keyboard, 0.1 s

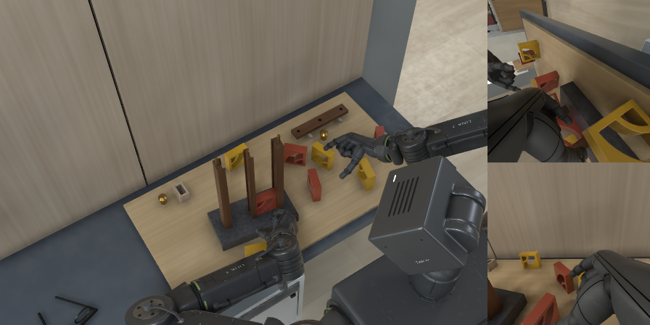R 162 1188 875, -71 67 -23, -36 -5 93, 51, tips 12 -4 104, 12 83 105, 5 36 62, -8 34 55, -18 33 50. L -5 1232 725, -63 54 56, -75 -22 -63, 21, tips 13 -16 104, 12 -63 106, 5 -36 62, -9 -34 55, -18 -33 50. Base. Camera 1304, -4 80 59, 100 5 0

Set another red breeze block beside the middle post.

R> a3 f6 s2 e2 x1 L> x1
